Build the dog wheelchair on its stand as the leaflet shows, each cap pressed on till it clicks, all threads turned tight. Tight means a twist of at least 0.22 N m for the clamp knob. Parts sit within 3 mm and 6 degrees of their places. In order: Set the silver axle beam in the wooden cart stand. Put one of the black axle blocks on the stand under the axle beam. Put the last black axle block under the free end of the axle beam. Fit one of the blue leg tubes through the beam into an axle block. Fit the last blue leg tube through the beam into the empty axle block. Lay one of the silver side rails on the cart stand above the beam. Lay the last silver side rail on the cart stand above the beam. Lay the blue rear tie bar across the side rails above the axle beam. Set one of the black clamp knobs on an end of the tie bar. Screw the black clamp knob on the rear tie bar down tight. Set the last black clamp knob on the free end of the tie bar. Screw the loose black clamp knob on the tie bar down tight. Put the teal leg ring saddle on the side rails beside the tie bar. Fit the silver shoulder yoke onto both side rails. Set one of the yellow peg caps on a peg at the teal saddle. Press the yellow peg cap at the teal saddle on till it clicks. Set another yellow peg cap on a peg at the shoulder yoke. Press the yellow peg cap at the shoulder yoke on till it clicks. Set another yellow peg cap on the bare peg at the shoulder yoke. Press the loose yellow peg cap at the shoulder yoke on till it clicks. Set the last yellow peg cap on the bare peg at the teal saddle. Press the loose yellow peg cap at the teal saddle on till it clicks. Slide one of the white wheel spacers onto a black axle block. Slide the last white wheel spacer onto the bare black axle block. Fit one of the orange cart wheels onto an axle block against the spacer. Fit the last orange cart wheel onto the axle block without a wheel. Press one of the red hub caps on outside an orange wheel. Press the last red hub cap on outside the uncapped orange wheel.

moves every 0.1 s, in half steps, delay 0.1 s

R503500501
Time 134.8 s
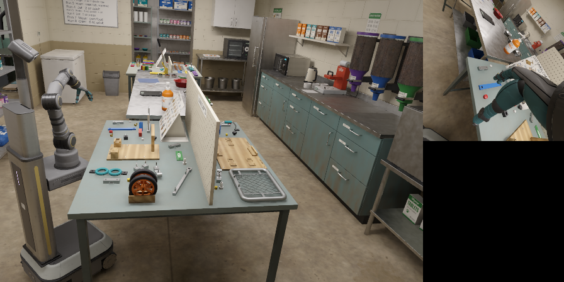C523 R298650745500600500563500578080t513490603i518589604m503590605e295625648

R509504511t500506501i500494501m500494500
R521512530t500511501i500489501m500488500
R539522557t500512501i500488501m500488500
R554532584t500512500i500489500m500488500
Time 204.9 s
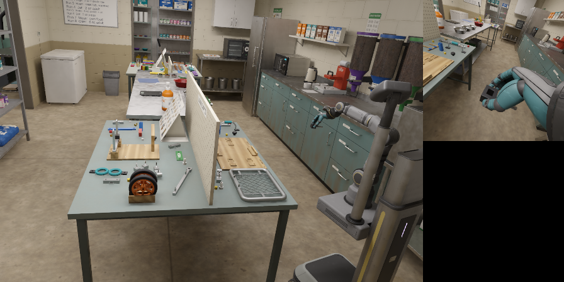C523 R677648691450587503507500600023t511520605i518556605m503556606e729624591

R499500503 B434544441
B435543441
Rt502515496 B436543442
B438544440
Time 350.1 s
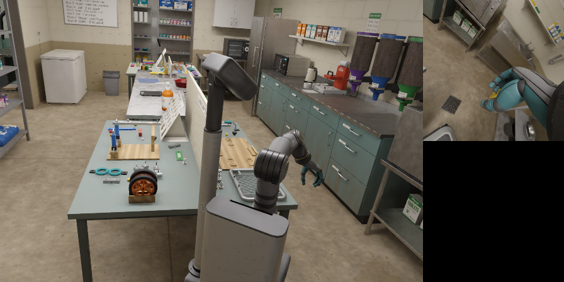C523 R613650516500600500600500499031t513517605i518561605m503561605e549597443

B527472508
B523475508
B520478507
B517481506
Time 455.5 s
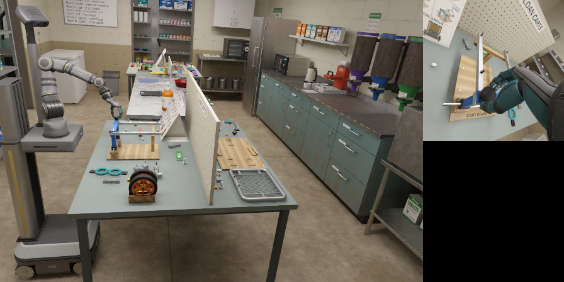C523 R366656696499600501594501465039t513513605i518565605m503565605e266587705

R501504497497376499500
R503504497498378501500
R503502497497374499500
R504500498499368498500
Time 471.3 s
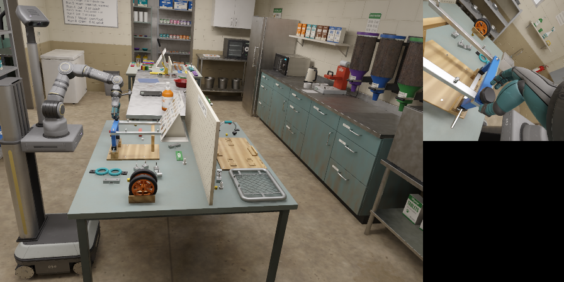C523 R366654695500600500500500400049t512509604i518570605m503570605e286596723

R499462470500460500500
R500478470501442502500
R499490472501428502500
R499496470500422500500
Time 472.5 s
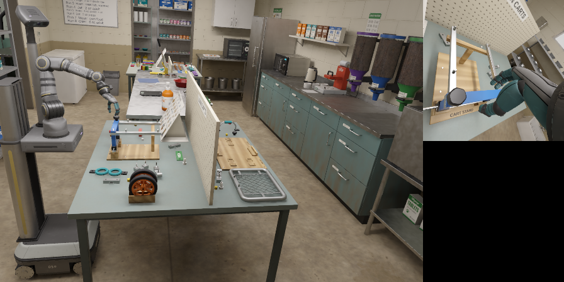C523 R366646682500600500583500444049t512509604i518570605m503570605e265585701

R501500497500496500500
hold
R502500499
hold
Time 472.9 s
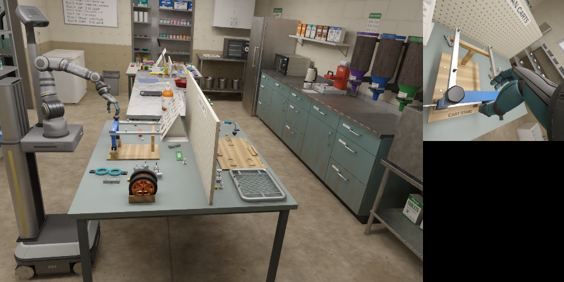C523 R366646682500600500585500448049t512509604i518570605m503570605e265585700

B500499500
B499497501
B497492503
B495487506
B494483508
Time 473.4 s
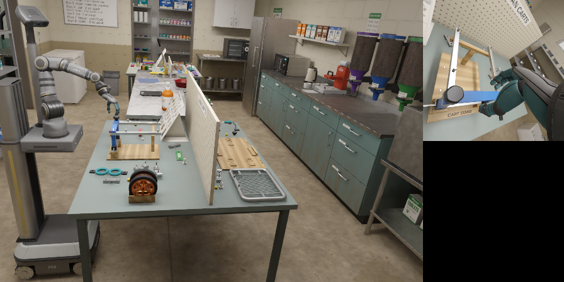C523 R366646681500600500586500448049t512509604i518570605m503570605e265585699

B492479509
B491474510
B489470512
B488466515
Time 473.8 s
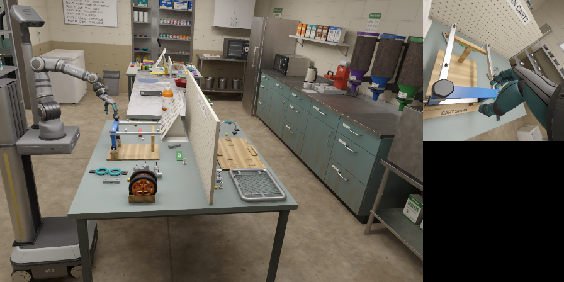C523 R363646673500600500587500451049t512509604i518570605m503570605e262585686

B487462517
B486458518
B484454519
B483450520
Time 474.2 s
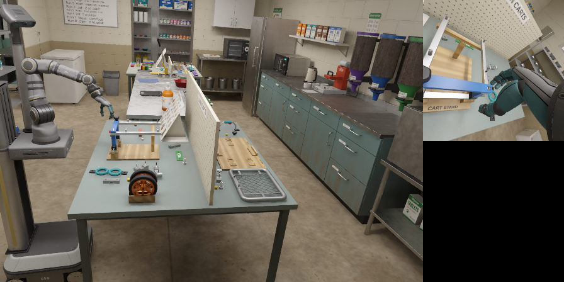C523 R361646663500600500589500455049t512509604i518570605m503570605e259585674

B482447522
B481444524
B480441525
B479439526
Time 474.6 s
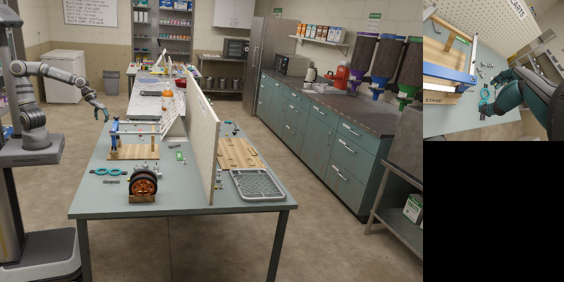C523 R359646646500600500592500460049t512509604i518570605m503570605e256585650

B478436527
B478434528
B477432528
B477430529
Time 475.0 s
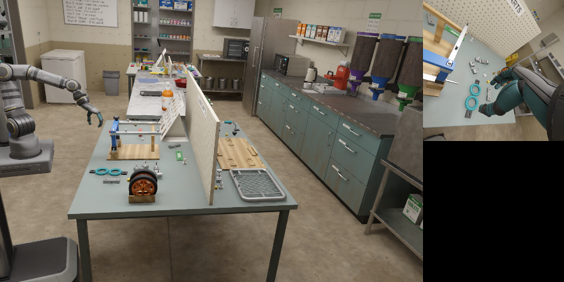C523 R357645623500600500595500469049t512509604i518570605m503570605e255585615

B476428530
B476427531
B475427531
B475426531
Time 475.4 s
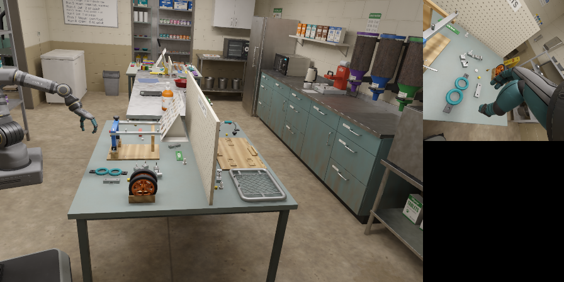C523 R357646600500600500597500477049t512509604i518570605m503570605e256585583

B475426531
B476426531
B476426531
B475426531
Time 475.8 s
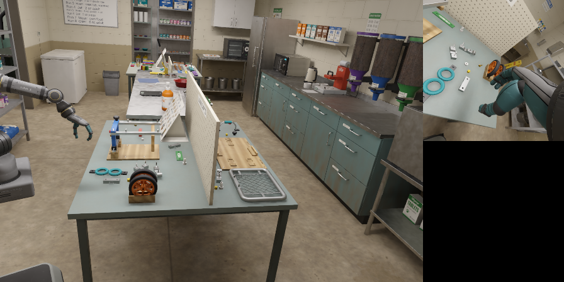C523 R359645580500600500599500485049t512509604i518570605m503570605e259585558

B475427531
B476428530
B477429529
B477431529
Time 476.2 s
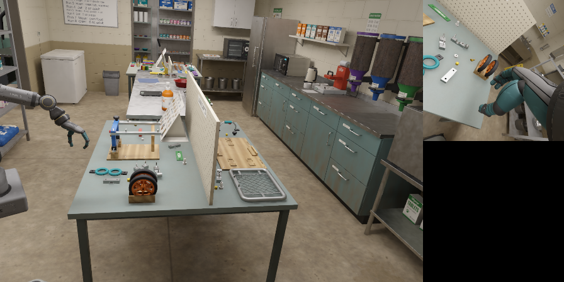C523 R364645554500600500600500495049t512509604i518570605m503570605e268585519

B478433528
B478436527
B479438526
B480440526
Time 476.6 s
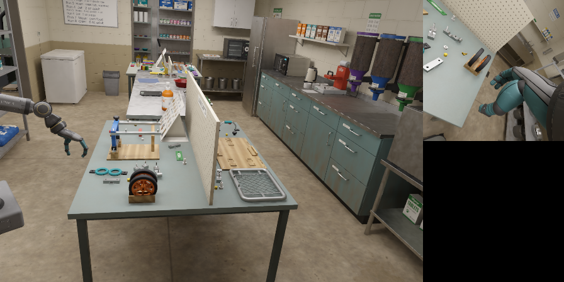C523 R370646534500600500600500503049t512509604i518570605m503570605e276585491

B481443524
B481447522
B482450521
B484453520
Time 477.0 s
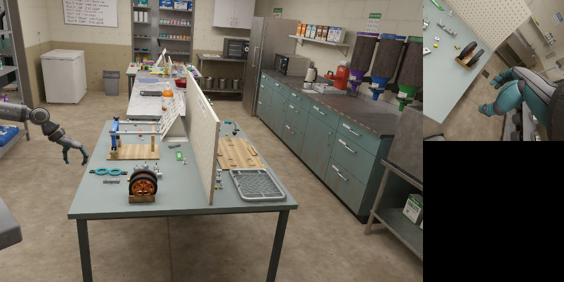C523 R376646517500600500600500510049t512509604i518570605m503570605e285585469

B486457518
B487461517
B487464515
B488468513
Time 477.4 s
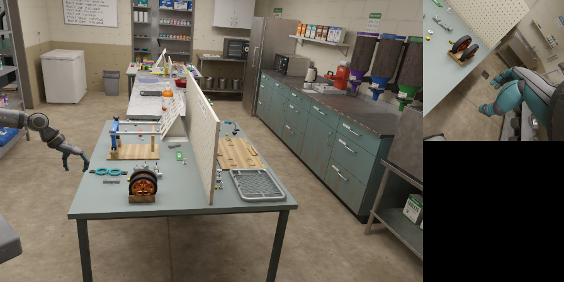C523 R382646505500600500599500515049t512509604i518570605m503570605e293585452

B490473511
B492478510
B494482508
B495486506
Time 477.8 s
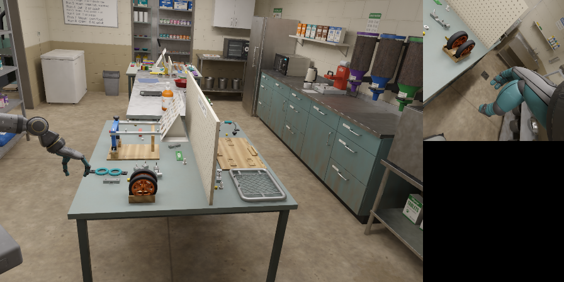C523 R385646497500600500598500518049t512509604i518570605m503570605e298585443

B497490504
hold
B500498501
B502497501
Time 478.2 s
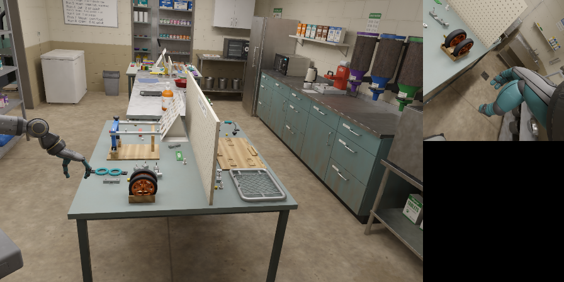C523 R387646495500600500598500519049t512509604i518570605m503570605e299585441

B505493501
B507489501
B509486502
B512483503
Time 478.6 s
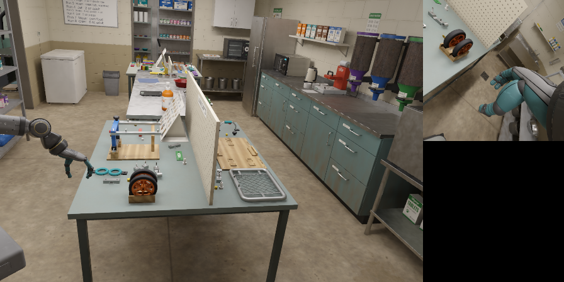C523 R390646495500600500598500519049t512509604i518570605m503570605e304585440

B514479504
B516476504
B518472504
B521469505
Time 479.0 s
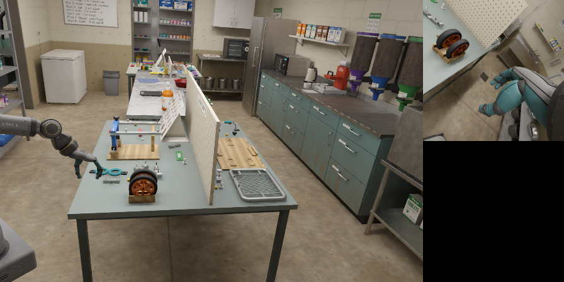C523 R400645495500600500598500521049t512509604i518570605m503570605e316585439

B523466506
B525464506
B527461506
B529458507
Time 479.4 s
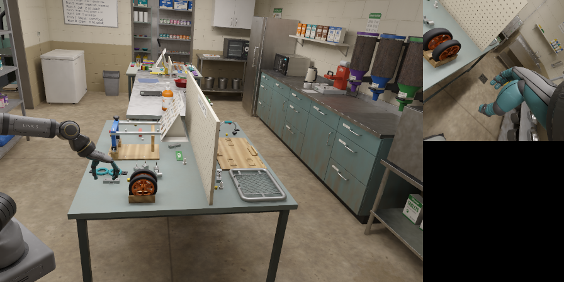C523 R414646495500600500598500522049t512509604i518570605m503570605e329585438

B530455508
B532452508
B534450508
B536448508
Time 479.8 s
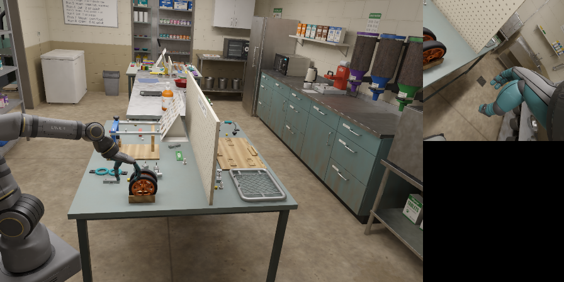C523 R438645496500600500597500524049t512509604i518570605m503570605e357585437

B537446509
B538444510
B539442510
B540440510
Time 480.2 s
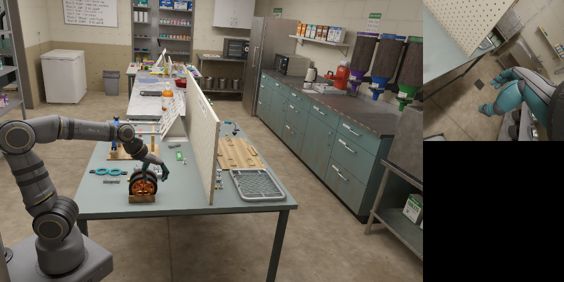C523 R463646498500600500596500527049t512509604i518570605m503570605e385585437

B541439510
B542438510
B543437510
B544436510
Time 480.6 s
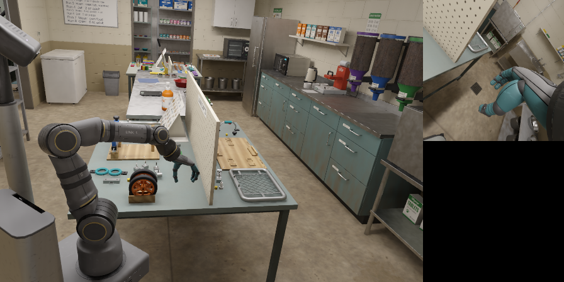C523 R492646500500600500595500530049t512509604i518570605m503570605e416585437

B544436511
B544435511
B544435511
B545434511
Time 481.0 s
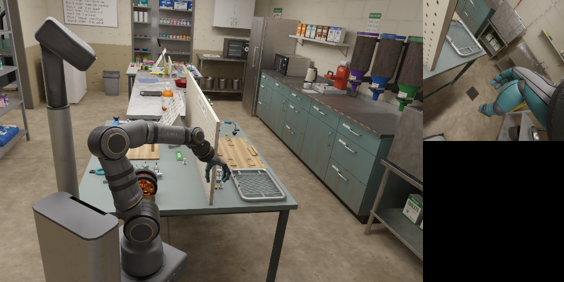C523 R518646503500600500595500532049t512509604i518570605m503570605e440585438

B545435511
B544435511
B544435510
B544436510
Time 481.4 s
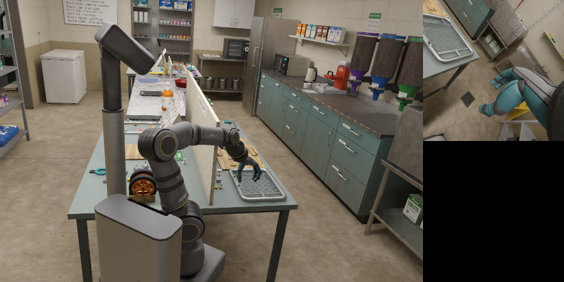C523 R553646509500600500593500536049t512509604i518570605m503570605e480585441

B543437510
B542438511
B541439511
B540441510
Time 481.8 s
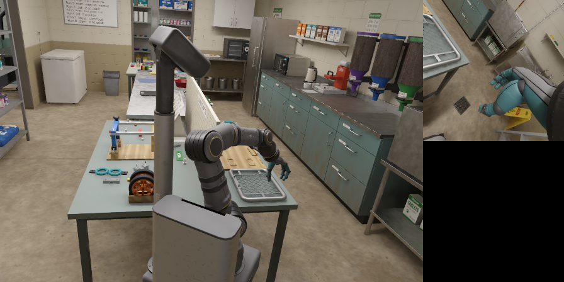C523 R582646514500600500592500539049t512509604i518570605m503570605e511585444

B539442509
B538444509
B537446509
B536448509
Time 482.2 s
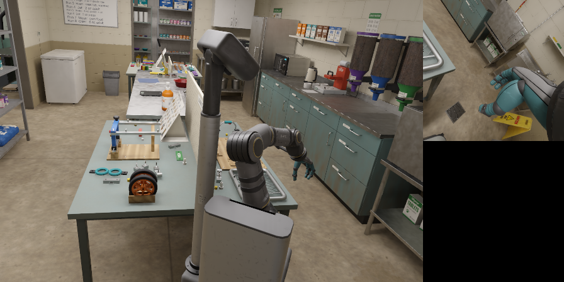C523 R608646520500600500591500541049t512509604i518570605m503570605e539585448

B534450508
B532452508
B530455507
B529458507
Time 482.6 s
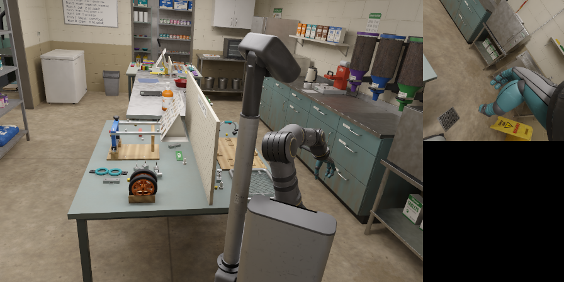C523 R631646525500600500590500543049t512509604i518570605m503570605e563585451

B527461507
B525463506
B523465505
B521468505
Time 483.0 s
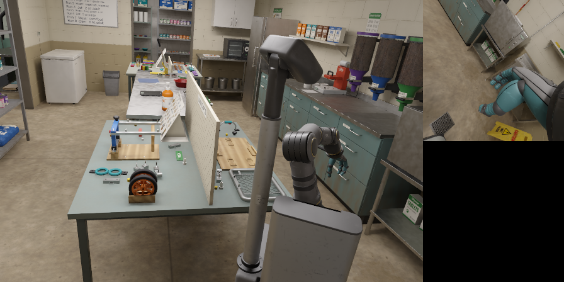C523 R642644528501600500589499545049t512509604i518570605m503570605e578585455

B519472505
B516476504
B513480503
B511484503
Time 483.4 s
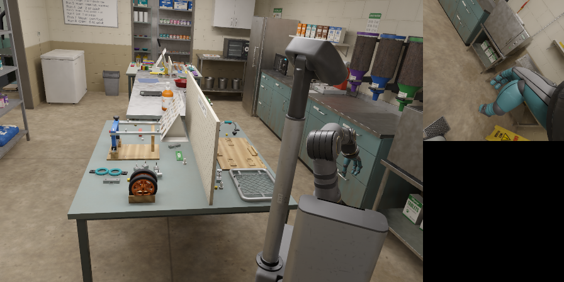C523 R659645533500600500589500546049t512509604i518570605m503570605e594584458

B509487503
B507490502
B505493501
hold
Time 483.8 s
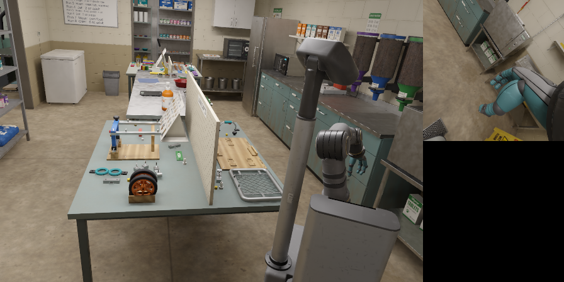C523 R666645535500600500588500547049t512509604i518570605m503570605e602584460

hold
hold
B500500500
B502498502
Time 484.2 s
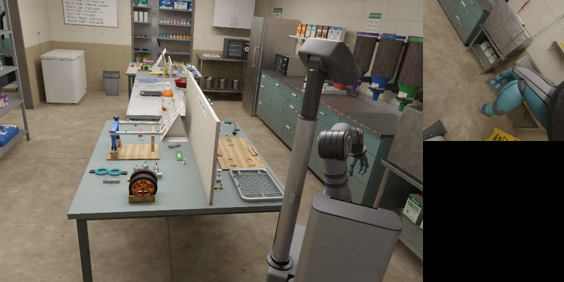C523 R666645535500600500588500547049t512509604i518570605m503570605e602584460

B504495506
R506504504 B506491509
B508488513
B511485516
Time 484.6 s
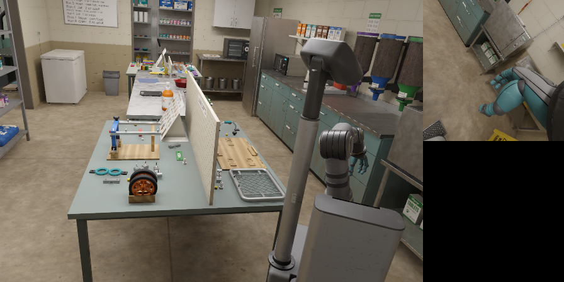C523 R668645537500600500588500548049t512509604i518570605m503570605e606584461

B513483520
B515480523
B518477527
B521473530
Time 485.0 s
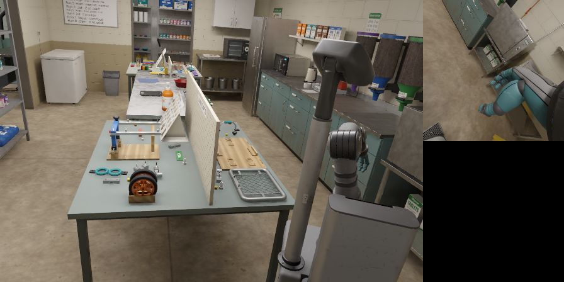C523 R671645543500600500584500554049t512509604i518570605m503570605e614584463

B523471534
B525468537
B527466540
B529463542
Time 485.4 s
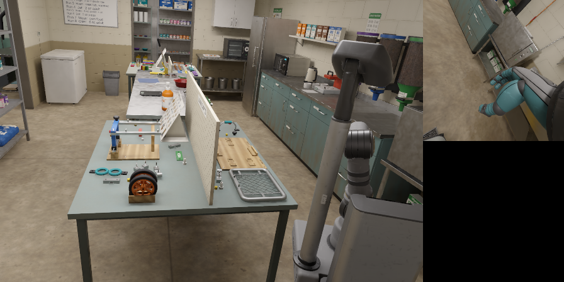C523 R675645551500600500579500561049t512509604i518570605m503570605e624584466

B531461546
B533458549
B535456551
B537455553
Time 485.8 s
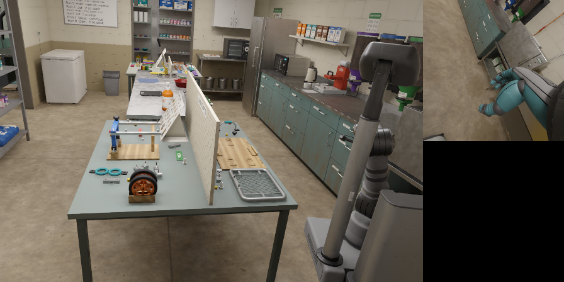C523 R682646567500600500569500572049t512509604i518570605m503570605e644585474

B539453556
B540450559
B542448560
B543447562
